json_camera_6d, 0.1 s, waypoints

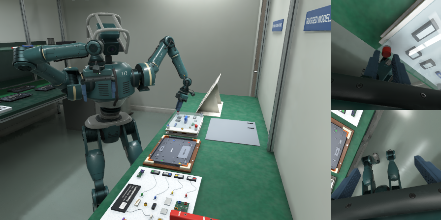R -287 -58 1013, 0 95 32, -89 14 -44, 110. L 90 -8 1694, -32 92 24, 24 32 -92, 26. Base. Camera 616, 0 -95 -32
{"right": {"position": [-0.287, -0.058, 1.013], "rotation": [0.461, 0.287, -0.840, -0.888, 0.144, -0.438], "gripper": 0.110}, "left": {"position": [0.090, -0.008, 1.694], "rotation": [0.917, 0.233, 0.323, 0.241, 0.321, -0.916], "gripper": 0.026}, "base": [0.000, 0.000, 0.000]}

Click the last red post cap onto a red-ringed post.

{"right": {"position": [-0.287, -0.058, 1.013], "rotation": [0.461, 0.287, -0.840, -0.888, 0.144, -0.437], "gripper": 0.110}, "left": {"position": [0.090, -0.027, 1.688], "rotation": [0.922, 0.220, 0.319, 0.241, 0.318, -0.917], "gripper": 0.026}, "base": [0.000, 0.000, 0.000]}
